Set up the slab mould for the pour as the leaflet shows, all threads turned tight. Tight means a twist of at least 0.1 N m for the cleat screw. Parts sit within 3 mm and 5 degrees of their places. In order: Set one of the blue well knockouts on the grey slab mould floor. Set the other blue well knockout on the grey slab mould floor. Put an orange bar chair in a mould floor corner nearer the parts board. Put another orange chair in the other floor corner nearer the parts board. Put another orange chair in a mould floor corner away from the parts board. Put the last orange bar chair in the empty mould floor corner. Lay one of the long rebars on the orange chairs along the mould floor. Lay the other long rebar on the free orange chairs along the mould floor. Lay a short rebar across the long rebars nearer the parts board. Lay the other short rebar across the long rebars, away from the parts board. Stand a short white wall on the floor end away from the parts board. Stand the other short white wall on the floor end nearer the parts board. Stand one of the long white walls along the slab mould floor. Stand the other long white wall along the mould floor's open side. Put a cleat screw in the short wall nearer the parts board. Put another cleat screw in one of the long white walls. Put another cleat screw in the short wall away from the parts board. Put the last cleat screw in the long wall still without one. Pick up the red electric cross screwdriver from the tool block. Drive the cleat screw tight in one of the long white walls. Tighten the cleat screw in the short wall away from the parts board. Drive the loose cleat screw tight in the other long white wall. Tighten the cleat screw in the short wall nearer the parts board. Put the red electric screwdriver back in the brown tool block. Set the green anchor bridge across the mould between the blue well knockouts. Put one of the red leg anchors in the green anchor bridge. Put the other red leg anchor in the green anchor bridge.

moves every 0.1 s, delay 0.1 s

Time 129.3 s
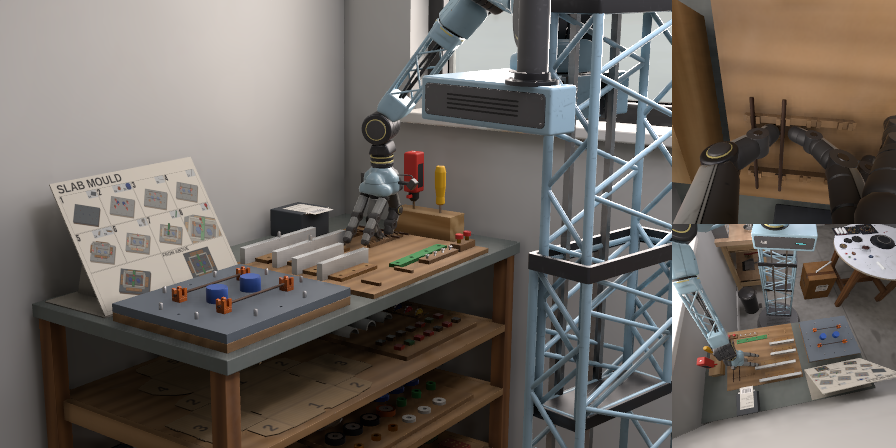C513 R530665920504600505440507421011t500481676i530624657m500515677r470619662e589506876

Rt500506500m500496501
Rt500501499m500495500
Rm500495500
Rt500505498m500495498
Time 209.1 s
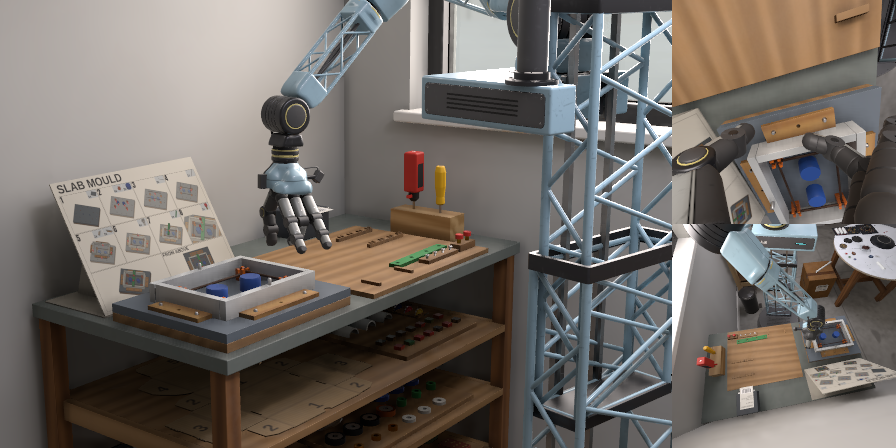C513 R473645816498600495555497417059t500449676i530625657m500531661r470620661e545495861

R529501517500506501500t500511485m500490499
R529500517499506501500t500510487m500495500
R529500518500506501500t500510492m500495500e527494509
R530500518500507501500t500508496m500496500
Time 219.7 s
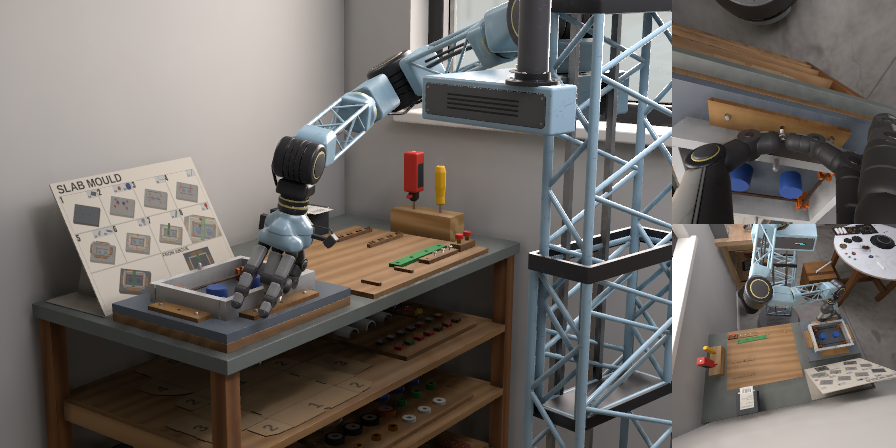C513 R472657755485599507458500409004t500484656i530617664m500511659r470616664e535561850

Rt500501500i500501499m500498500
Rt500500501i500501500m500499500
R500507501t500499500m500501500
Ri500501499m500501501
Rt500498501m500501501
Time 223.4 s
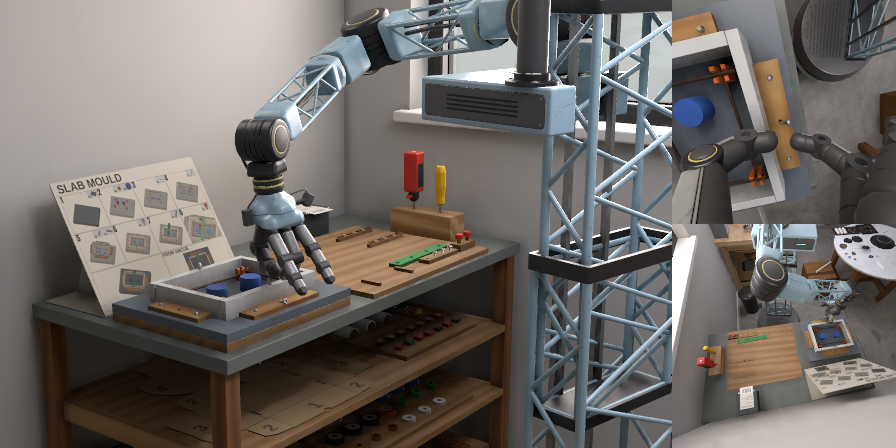C513 R473648754512599504563496423014t500480658i530625656m500517660r470618663e519536845

R501500498504481496500
R500500499504481496500e484492485
R501500498504480496500
R500500499503480496500
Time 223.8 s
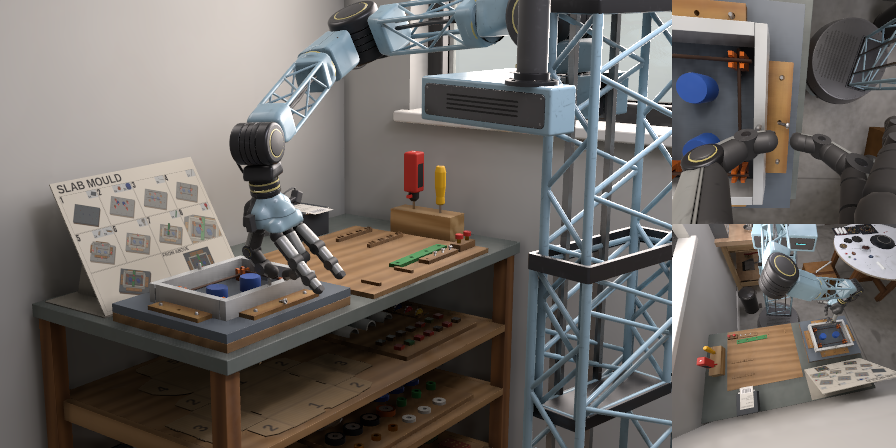C513 R473648754515598513582495443014t500480658i530625656m500517660r470619662e512533839

R501499498503481496500e486492485
R501500498504481496500
R501500498504481496500e486493484
R501500498504480497500
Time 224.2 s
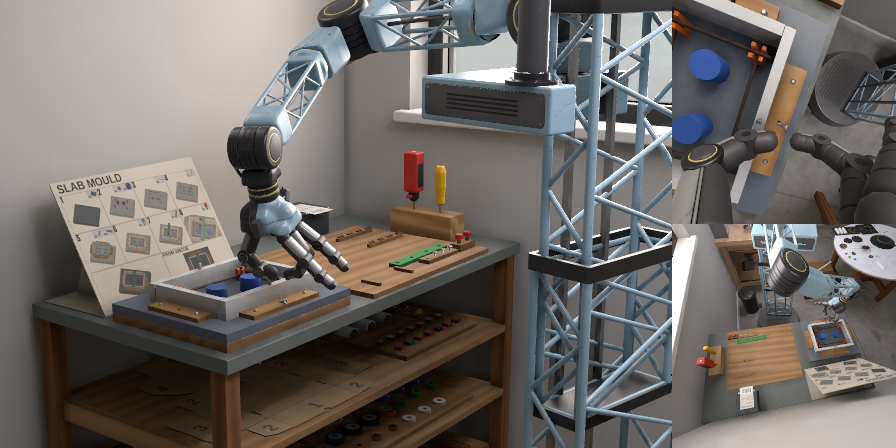C513 R473648753516596522594492468014t500480658i530625656m500517660r470619662e506530833

R502500498505481499500e488494485
R502500498506481500500
R502500498506481500500
R501499498506480500500e488489484
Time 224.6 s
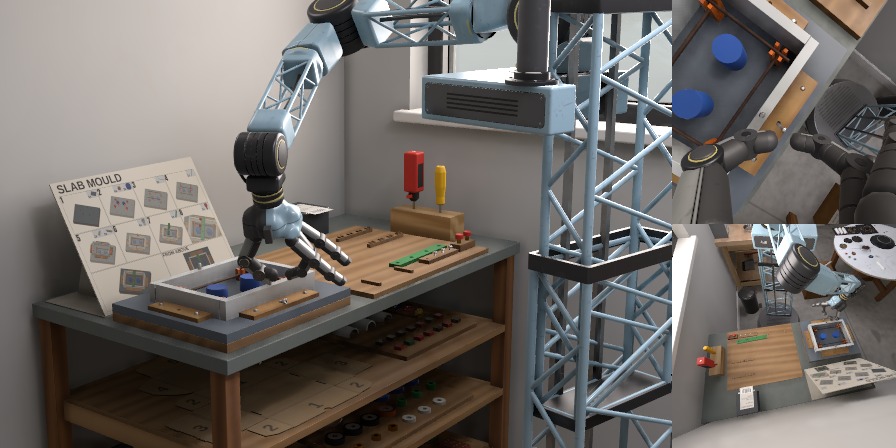C513 R474648753511594532599491494014t500480658i530625656m500517660r470619662e501526827

R502500498505480501500
R502500498505481501500e491492487
R502500499506481500500
R502500498506481500500e490492484
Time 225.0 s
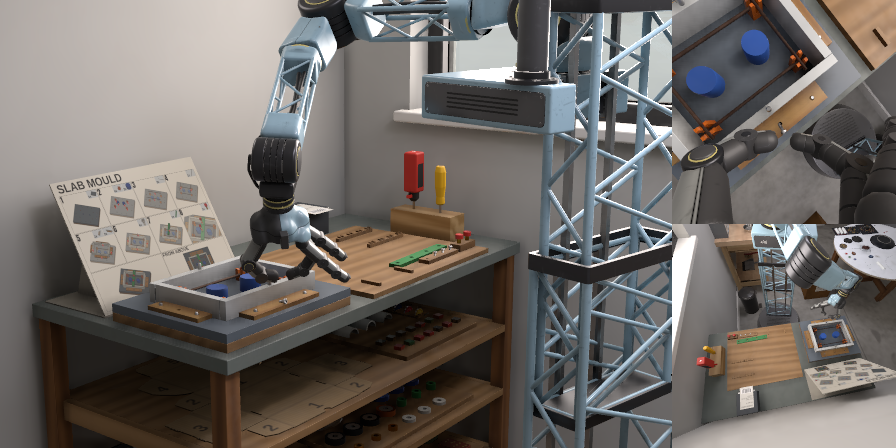C513 R474648753500591540597491522014t500480658i530625656m500517660r470619662e496522820

R502500499506480500500
R502500499505480500500e493492488
R502500499505481501500
R502503498505483501500
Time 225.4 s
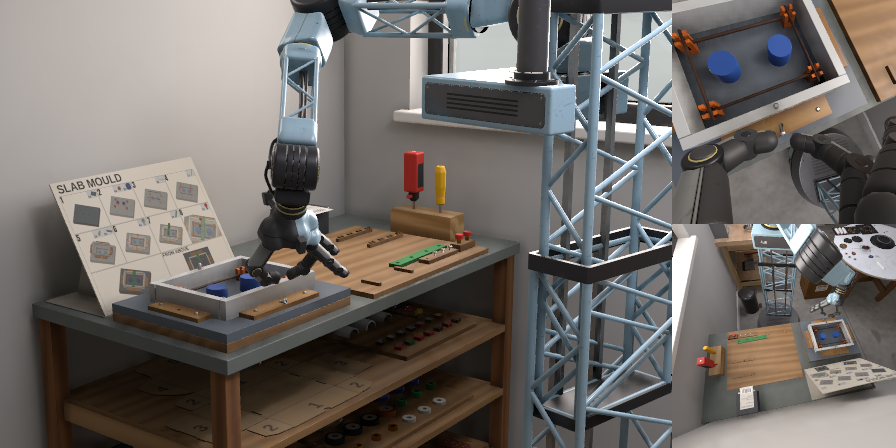C513 R474648752487588546587488547014t500480658i530625656m500517660r470619662e493518814

R503509498504487500500e492502488
R503511498502492500500e495507493
R502507499e497505497
Re500501500
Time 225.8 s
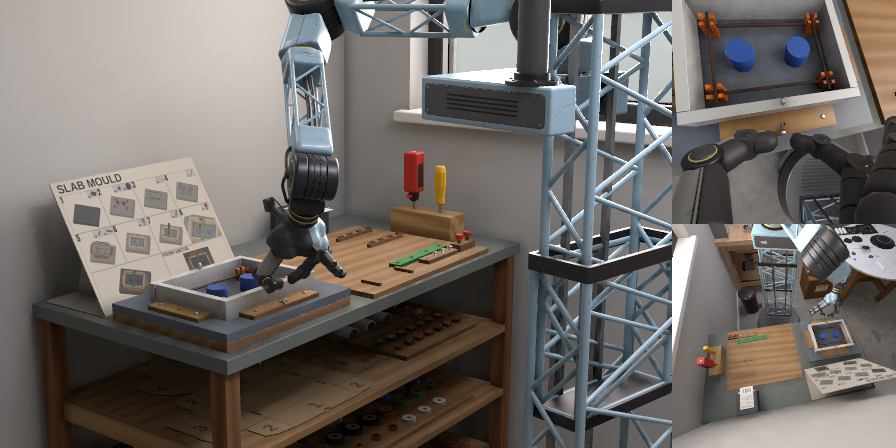C513 R475651752478586547576485563014t500480658i530625656m500517660r470619662e490518810

R500500500500500500500
hold
R500503501500501500500
R501510503500504500500
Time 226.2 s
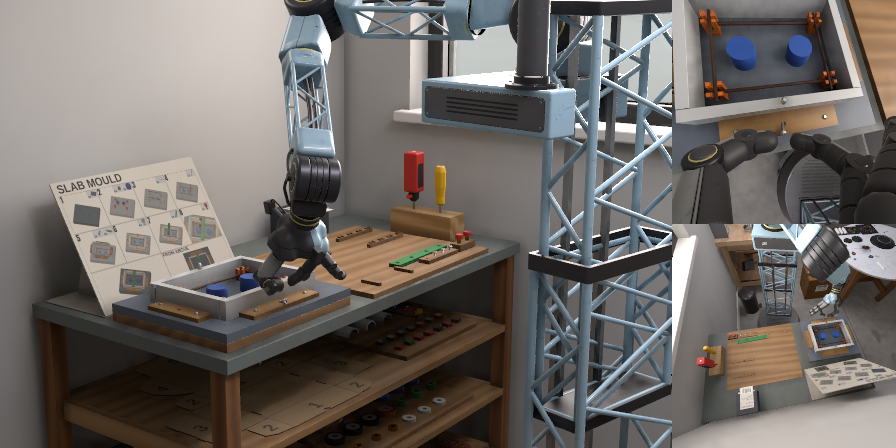C513 R475651752477585547576485563014t500480658i530625656m500517660r470619662e490519809

R501516505500505500500
R500517505500505500500e501516502
R500514503500503500500
R501512502
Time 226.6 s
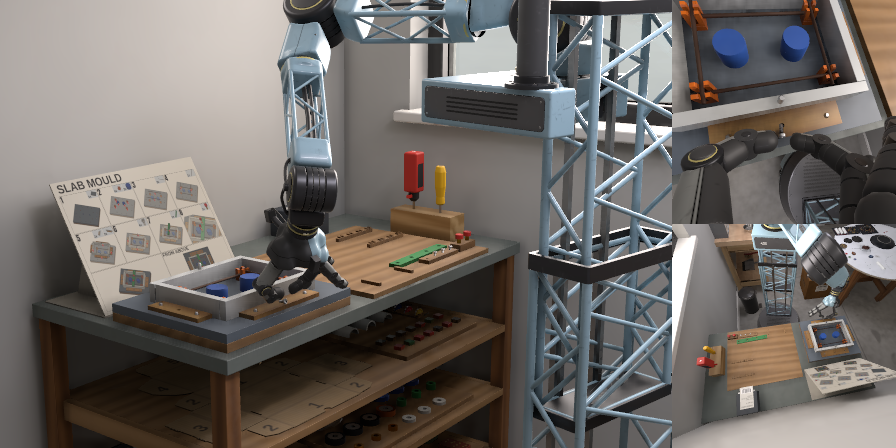C513 R475656753480585548580485559014t500480658i530625656m500517660r470619662e490523809

R501510501
R500505500
Rt500502501m500497500
Rt500503502m500496501
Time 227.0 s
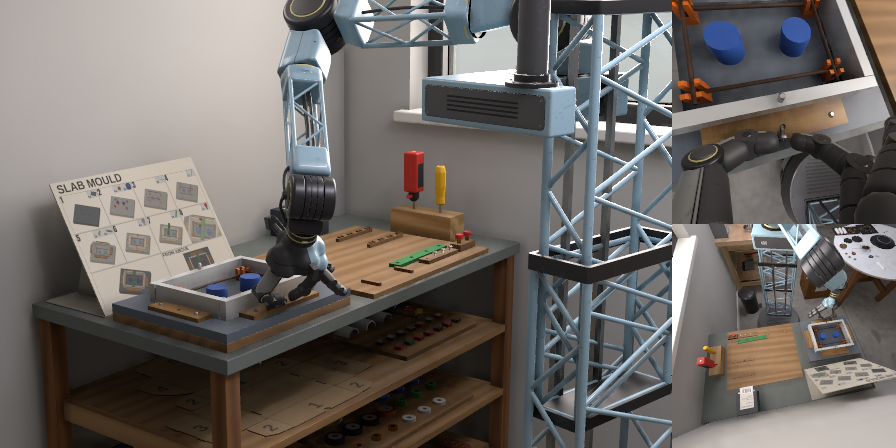C513 R475660754480585548580486558012t500482656i530625656m500517660r470619662e490525809

Rm500496501
Rt500503502m500495500
Rm500494500
Rt500498501m500499499
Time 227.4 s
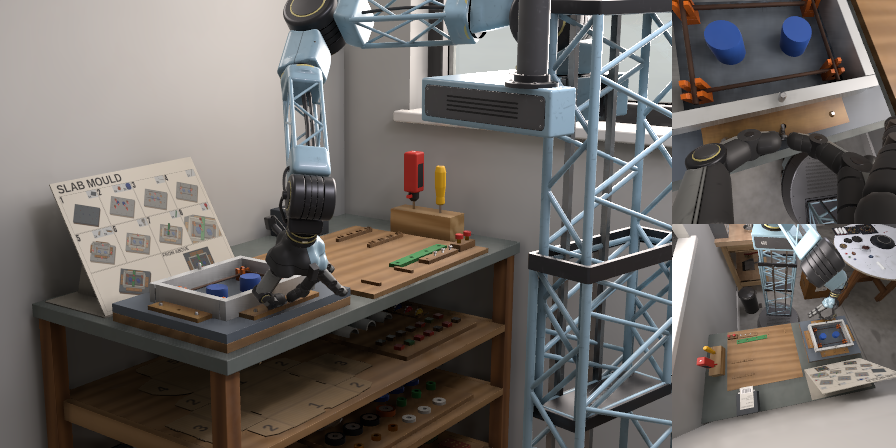C513 R475660753480585548580486558005t500485657i530625656m500513661r470619662e490526809

Rt500499500i500497503m500498498r500504496
Rt500499500i500494505r500503498
R501500501t500500501i500493506m500498499r500502498
R501494501r500502499e501496503
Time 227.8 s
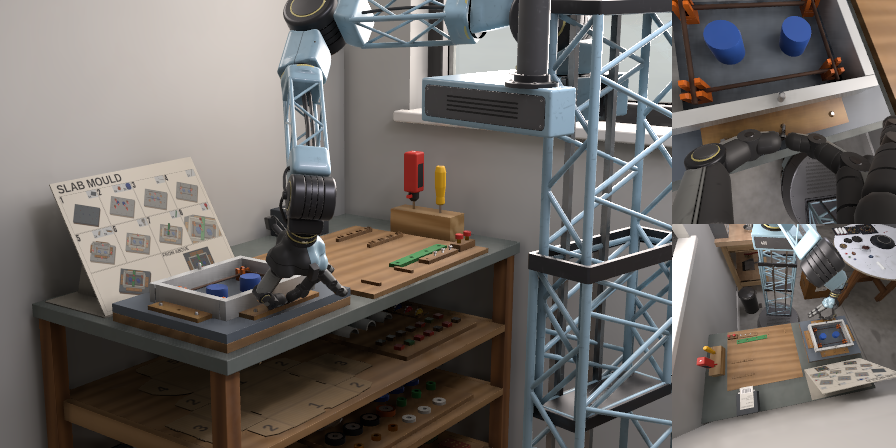C513 R475660754480585548580486558004t500484656i530623659m500512660r470619662e490526809

R501488501i500496503e500492503
R500484500r500498502e501490502
R500486500m500499500r500498501
Ri500499501
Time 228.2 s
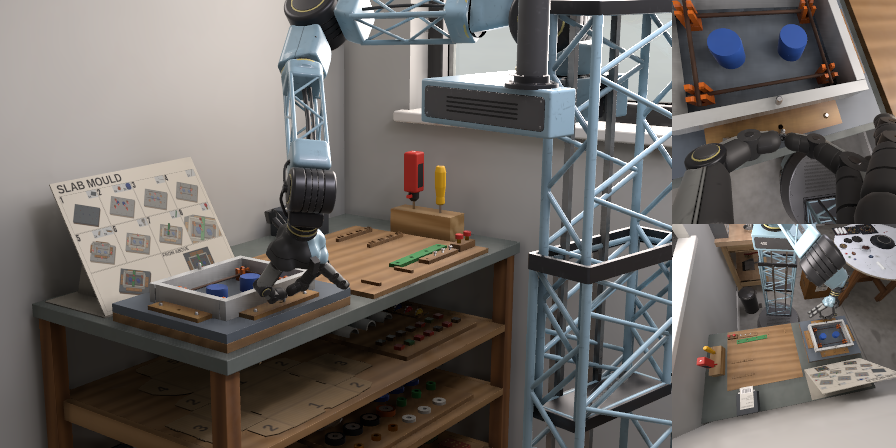C513 R475656754481585548580485558004t500484657i530617663m500511659r470620661e490523810

hold
Rt500501500m500498500r500497502
hold
R499500501499500499500
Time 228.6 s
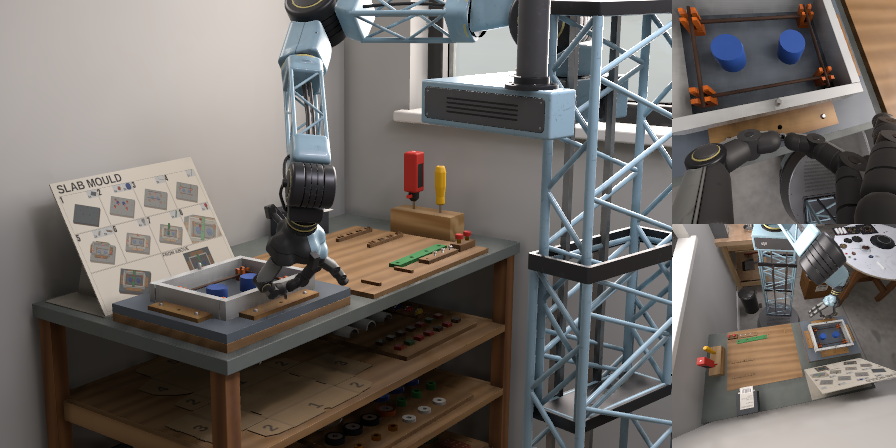C513 R475654754481585548580485558003t500484658i530616664m500511660r470618662e490521810

R498499502495500497500t500502499m500498499
R497499504492500495500
R496499505491500493500e515495526
R496500505490500493500
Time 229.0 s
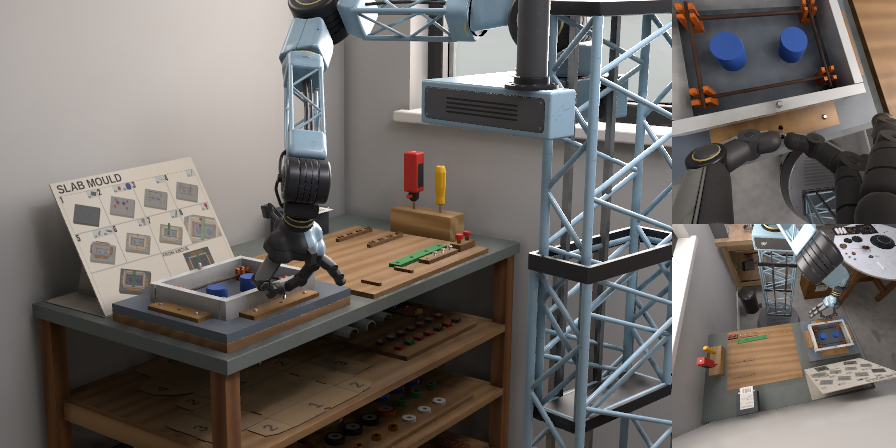C513 R475654755485589542579485559003t500484658i530616664m500510660r470615664e494519817

R496500504490500494500
R497500504490500494500
R497500504491500494500
R497500504493500495500e513502518
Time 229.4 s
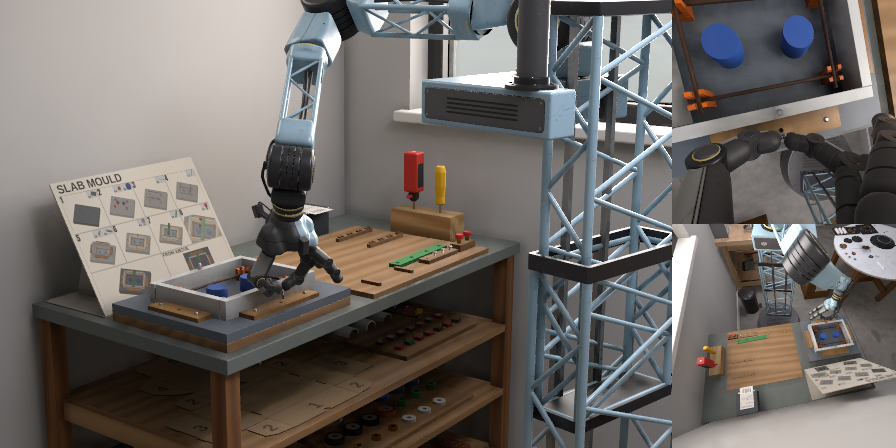C513 R474654756493595531578486560003t500484658i530616664m500510660r470615664e499518824

R498500502496500497500e508504511
hold
hold
hold
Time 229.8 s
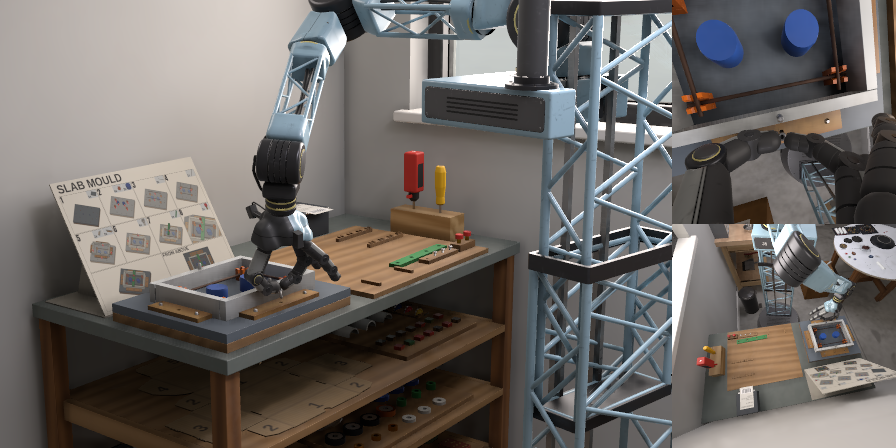C513 R473654756498597525578486561003t500484658i530616664m500510660r470615664e502519829

hold
R501500501495500496500
R501500501491500492500
R500500502488500491500
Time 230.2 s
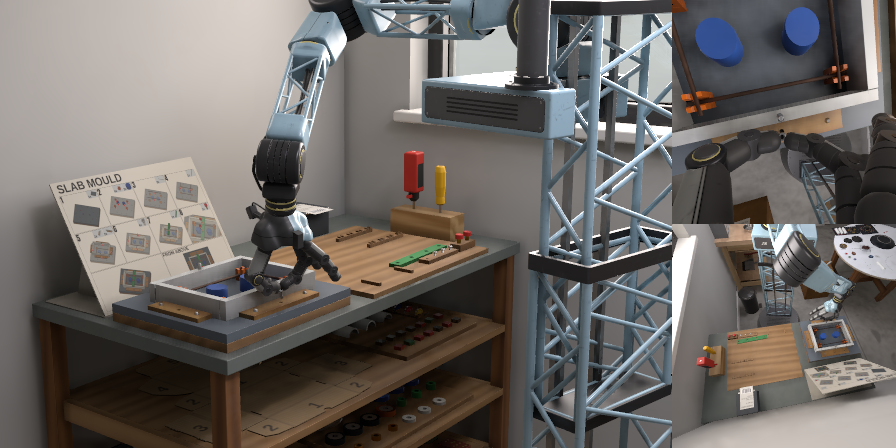C513 R473654756499597523578486562003t500484658i530616664m500510660r470615664e503519830

R500500500488500491500e515510519
R500500500488500491500
R500499500489500491500
R500500500493500494500
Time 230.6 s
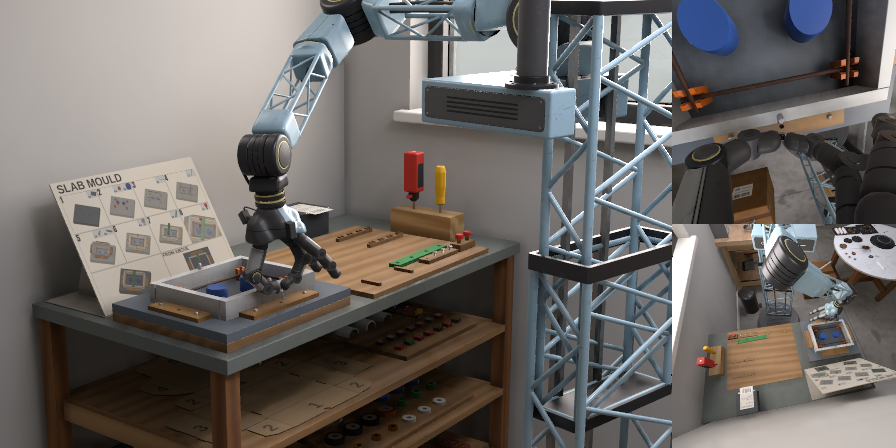C513 R473654756512599507576486564003t500484658i530616664m500510660r470615664e509522837

hold
hold
hold
hold
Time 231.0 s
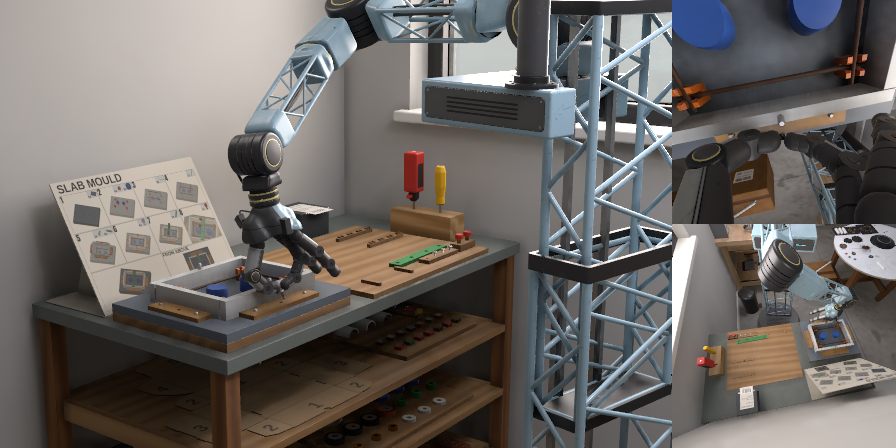C513 R473654755517598501575486565003t500484658i530616664m500510660r470615664e511524839

hold
R501488504501502500500
R501478509502505500500e507484507
R501478519503511501500e513482513
